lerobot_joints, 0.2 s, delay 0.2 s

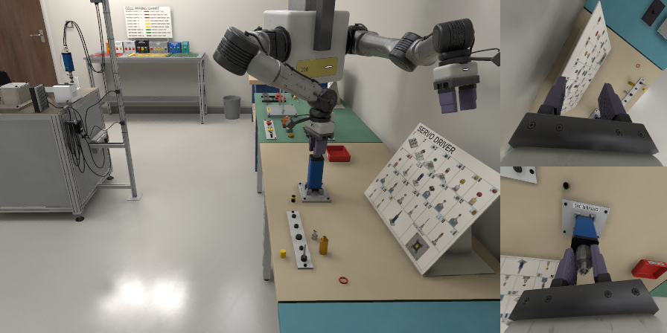R joints 100 46 -128 133 73 -63 -173, 353 -204 173, 0 0 -100, -99 16 0, 25. L joints 87 -13 -54 35 45 -90 32, 712 -75 388, 36 -3 -93, -13 -99 -2, 55. Torso joints 434. Base. Camera 1199 -976 633, -78 47 -42, 51 86 0
{"right_j1.pos": 100.1, "right_j2.pos": 46.4, "right_j3.pos": -128.1, "right_j4.pos": 133.0, "right_j5.pos": 73.2, "right_j6.pos": -63.1, "right_j7.pos": -172.6, "right_grip.pos": 27, "left_j1.pos": 86.7, "left_j2.pos": -13.4, "left_j3.pos": -54.1, "left_j4.pos": 34.9, "left_j5.pos": 44.5, "left_j6.pos": -90.1, "left_j7.pos": 32.5, "left_grip.pos": 59, "t1.pos": 434.0, "forward.pos": 0.0, "left.pos": 0.0, "turn_left.pos": 0.0}

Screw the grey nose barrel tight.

{"right_j1.pos": 97.0, "right_j2.pos": 48.0, "right_j3.pos": -124.2, "right_j4.pos": 133.0, "right_j5.pos": 72.8, "right_j6.pos": -65.9, "right_j7.pos": -143.0, "right_grip.pos": 14, "left_j1.pos": 86.7, "left_j2.pos": -13.4, "left_j3.pos": -54.1, "left_j4.pos": 34.8, "left_j5.pos": 44.5, "left_j6.pos": -90.1, "left_j7.pos": 32.4, "left_grip.pos": 59, "t1.pos": 434.0, "forward.pos": 0.0, "left.pos": 0.0, "turn_left.pos": 0.0}
